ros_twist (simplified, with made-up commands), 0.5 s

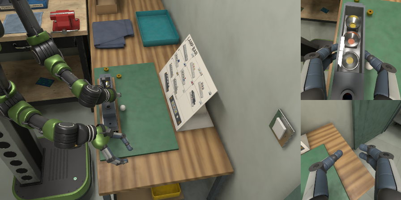R 473 -450 186, 71 -41 -57, -50 -87 0, 40, tips 0 -29 146, 12 28 147, -12 28 146. L 426 -60 92, -2 65 -76, 100 1 -1, 54, tips 0 36 145, 12 -35 147, -12 -35 147. Base. Camera 446 -962 1058, 14 65 -74, 98 -18 3

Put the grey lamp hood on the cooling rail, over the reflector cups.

right_twist: {linear: {x: 0.000, y: 0.000, z: 0.000}, angular: {x: 0.00, y: 0.00, z: 0.00}}
right_gripper: {position: 0.040}
right_thumb: {thumb_x: 0.000, thumb_y: 0.000, thumb_z: 0.000}
right_index: {index_x: 0.000, index_y: 0.000, index_z: 0.000}
right_middle: {middle_x: 0.000, middle_y: 0.000, middle_z: 0.000}
left_twist: {linear: {x: -0.001, y: 0.000, z: -0.024}, angular: {x: 0.00, y: 0.00, z: 0.00}}
left_gripper: {position: 0.039}
left_thumb: {thumb_x: 0.000, thumb_y: 0.000, thumb_z: 0.000}
left_index: {index_x: 0.000, index_y: 0.000, index_z: 0.000}
left_middle: {middle_x: 0.000, middle_y: 0.000, middle_z: 0.000}
cmd_vel: {linear: {x: 0.000, y: 0.000}, angular: {z: 0.000}}
